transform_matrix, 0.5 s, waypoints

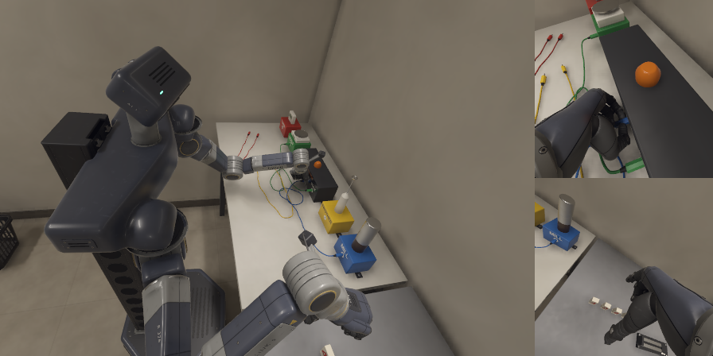R 458 -372 305, 0 0 -100, 100 0 0, 72, tips 15 -12 123, 16 105 124, 6 44 74, -10 40 66, -21 39 60. L 618 339 31, 42 -18 -89, 11 -96 24, 0, tips 15 -36 105, 18 -57 109, 7 -45 63, -10 -43 56, -22 -42 51. Base. Camera 211 -555 872, 17 73 -66, 98 -11 14
right matrix: 0.000 1.000 0.000 0.458 1.000 0.000 0.002 -0.372 0.002 0.000 -1.000 0.305; gripper: 0.072; thumb: 0.015 -0.012 0.123; index: 0.016 0.105 0.124; middle: 0.006 0.044 0.074; ring: -0.010 0.040 0.066; little: -0.021 0.039 0.060
left matrix: 0.900 0.114 0.422 0.618 0.204 -0.963 -0.175 0.339 0.386 0.243 -0.890 0.031; gripper: 0.000; thumb: 0.015 -0.036 0.105; index: 0.018 -0.057 0.109; middle: 0.007 -0.045 0.063; ring: -0.010 -0.043 0.056; little: -0.022 -0.042 0.051
base: 0.000 0.000 0.000

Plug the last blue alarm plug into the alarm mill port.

right matrix: 0.000 1.000 -0.003 0.460 1.000 0.000 0.003 -0.373 0.003 -0.003 -1.000 0.304; index: 0.016 0.106 0.124
left matrix: 0.898 0.097 0.430 0.623 0.189 -0.966 -0.177 0.339 0.398 0.240 -0.886 0.032; thumb: 0.016 -0.043 0.102; index: 0.020 -0.050 0.105; ring: -0.010 -0.042 0.056; little: -0.021 -0.041 0.051
base: 0.000 0.000 -0.001
